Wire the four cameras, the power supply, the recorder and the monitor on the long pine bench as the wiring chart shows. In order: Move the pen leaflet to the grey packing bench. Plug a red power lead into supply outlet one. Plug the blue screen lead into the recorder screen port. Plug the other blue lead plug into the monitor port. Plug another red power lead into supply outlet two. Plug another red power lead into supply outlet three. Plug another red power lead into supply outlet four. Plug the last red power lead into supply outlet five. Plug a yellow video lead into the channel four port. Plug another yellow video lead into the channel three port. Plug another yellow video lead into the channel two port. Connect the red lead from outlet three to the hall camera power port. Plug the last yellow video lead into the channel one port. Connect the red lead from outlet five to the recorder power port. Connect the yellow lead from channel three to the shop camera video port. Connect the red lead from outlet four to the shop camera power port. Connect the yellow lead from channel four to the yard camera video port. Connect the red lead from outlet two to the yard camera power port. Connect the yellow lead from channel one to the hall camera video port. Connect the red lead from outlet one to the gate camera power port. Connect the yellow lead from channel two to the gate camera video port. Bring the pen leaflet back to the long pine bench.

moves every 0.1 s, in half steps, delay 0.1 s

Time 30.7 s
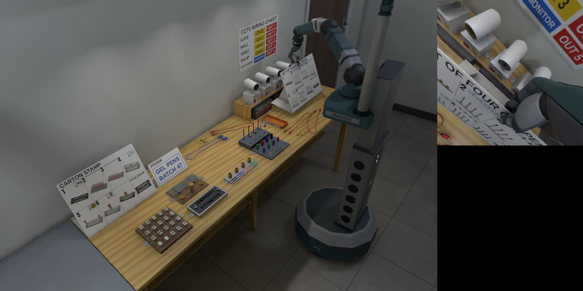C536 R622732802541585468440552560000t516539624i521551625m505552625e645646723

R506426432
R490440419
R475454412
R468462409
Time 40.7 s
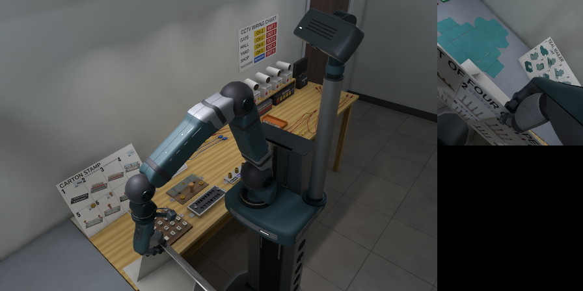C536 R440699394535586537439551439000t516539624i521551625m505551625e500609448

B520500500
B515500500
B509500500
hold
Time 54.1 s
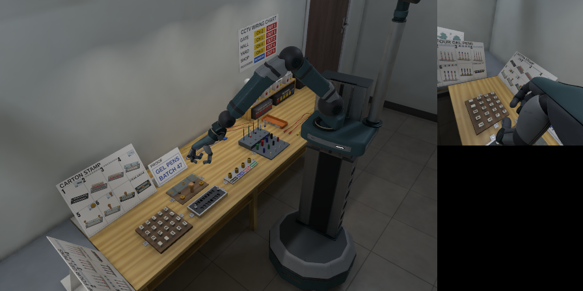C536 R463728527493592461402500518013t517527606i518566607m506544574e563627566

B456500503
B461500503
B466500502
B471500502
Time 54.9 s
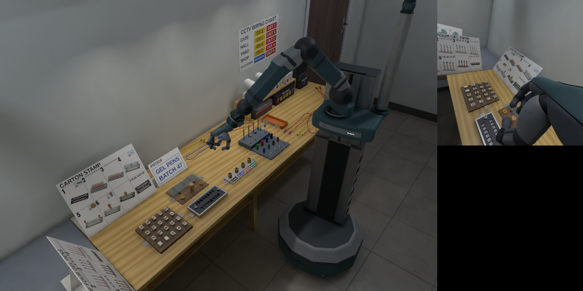C536 R483728548493592461401500517013t517527606i518566607m506544574e581627589

B499500495
B500500485
B500500472
R498498504 B500500460
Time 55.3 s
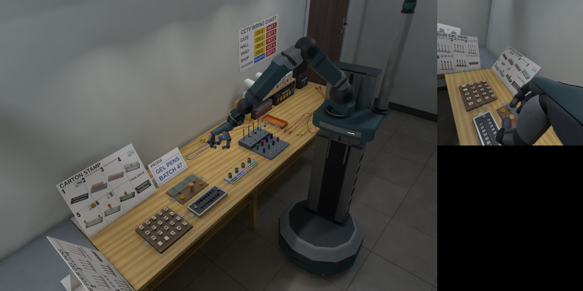C536 R482728552493592461402500518013t517527606i518566607m506544574e581627591

B500500449
R499500502 B501500440
B501500434
R500500500500500500500 B500500428
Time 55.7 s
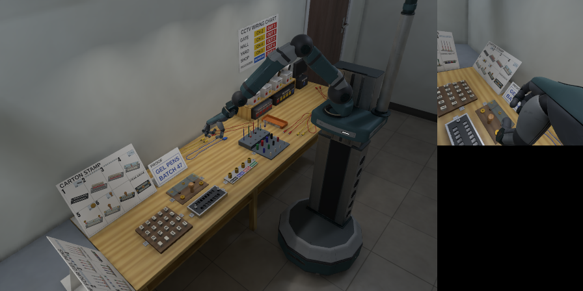C536 R474728577487592463405500532013t517527606i518566607m506544574e578627600

R500500500 B500500425
B500500423
B500500424
B500500428
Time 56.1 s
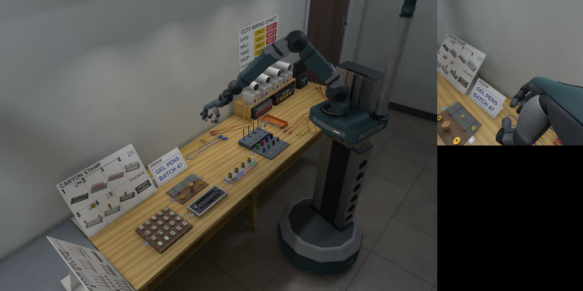C536 R468728616479592467415500553013t517527606i518566607m506544574e575627615

B500500433
B500500440
B500500448
B500500458
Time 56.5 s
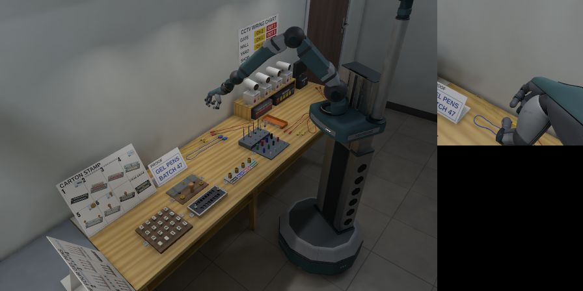C536 R471728651473592472428500569013t517527606i518566607m506544574e576627629

B500500470
R501500498 B500500482
hold
R499500498
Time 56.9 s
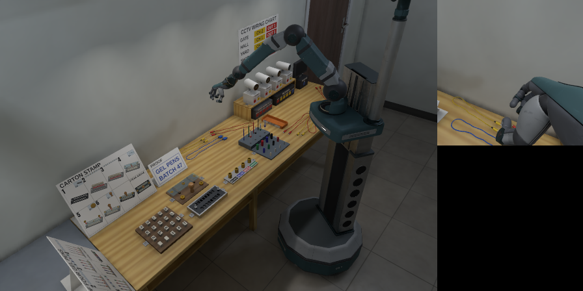C536 R475728668470592474435500576013t517527606i518566607m506544574e577627636

hold
hold
hold
R500502500
R500512500e500512500
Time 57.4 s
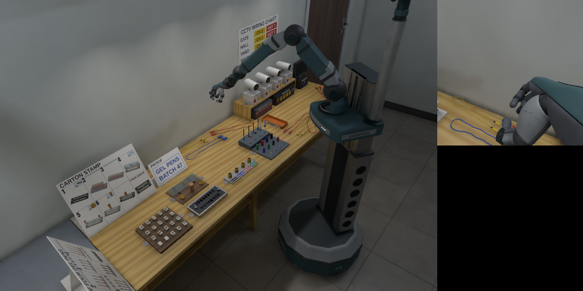C536 R475728668470592474435500576013t517527606i518566607m506544574e577627636

R500530500e500530500
R500544500e500542500
R500550500e498546501
R500550500e496546501
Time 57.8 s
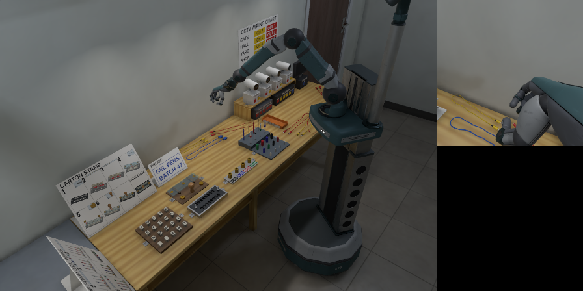C536 R475735668470592474435500576013t517527606i518566607m506544574e577635636

R500542500e500542500
R500526500e506534498
hold
hold
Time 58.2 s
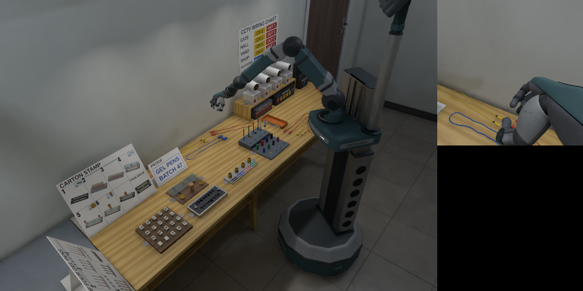C536 R475743668470592474435500576013t517527606i518566607m506544574e577642636

hold
hold
R500502500
R501506504
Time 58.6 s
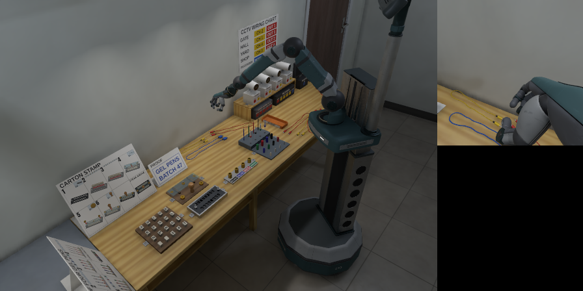C536 R475743668470592474435500576013t517527606i518566607m506544574e577642636

R500518513500502500500
R498534528500504500500
R497560545500508500500
R497578559500510500500
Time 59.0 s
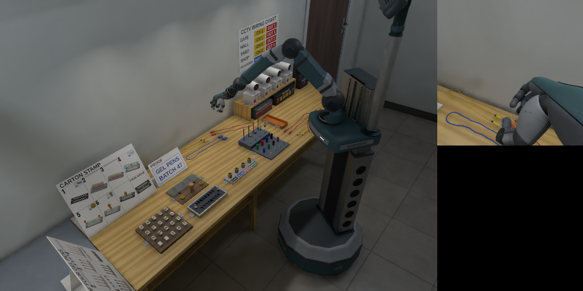C536 R475747671470592475436500577013t517527606i518566607m506544574e575644638

R497588568500510500500
R498592571500510500500
R501592573501510502500
R501592573501510502500
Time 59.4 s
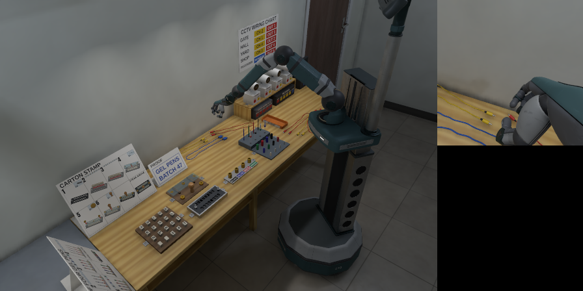C536 R474765684469592477442501581013t517527606i518566607m506544574e567657647

R499592573501510502500
R498588571501510502500
R501580565501508502500
R501566554501508502500
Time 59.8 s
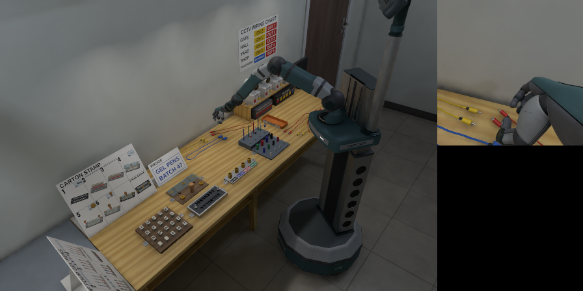C536 R473785699467592479448500585013t517527606i518566607m506544574e561674656

R501544537
R501524525
R502510512500502500500
hold
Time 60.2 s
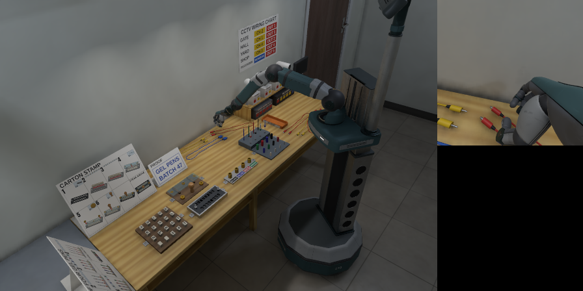C536 R473795708465592481451500587013t517527606i518566607m506544574e560686661

hold
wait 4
R501500502
hold
hold
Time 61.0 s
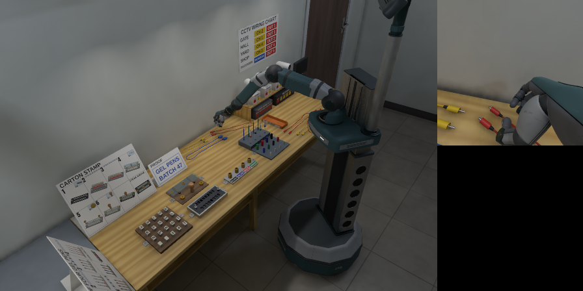C536 R473796709465592481452500588013t517527606i518566607m506544574e560686661

R492506494500498500500
R481512487500496500500
R467524481500494500500
R457536475500492500500
